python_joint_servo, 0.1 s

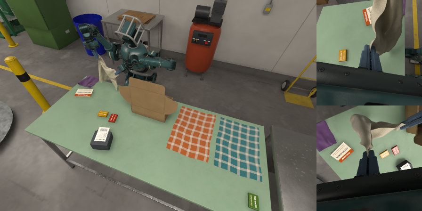R joints 150 13 -125 56 -26 105 44, 445 -99 1200, 1 17 -98, 11 98 17, 2. L joints 123 49 -94 107 127 -55 -43, 444 57 1081, 25 -72 -65, -92 3 -38, 2. Torso joints 246. Base. Camera 1314 737 1857, -64 -23 -74, -36 93 2
right.servo_j([2.622, 0.228, -2.186, 0.981, -0.452, 1.830, 0.765])
right.gripper.move(0.002)
left.servo_j([2.150, 0.853, -1.647, 1.865, 2.222, -0.953, -0.756])
left.gripper.move(0.002)
torso.move(0.246)
base.move(0.000, 0.000, 0.000)

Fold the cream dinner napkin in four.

right.servo_j([2.623, 0.232, -2.215, 0.995, -0.441, 1.816, 0.872])
right.gripper.move(0.000)
left.servo_j([2.183, 0.820, -1.654, 1.813, 2.232, -1.031, -0.724])
left.gripper.move(0.000)
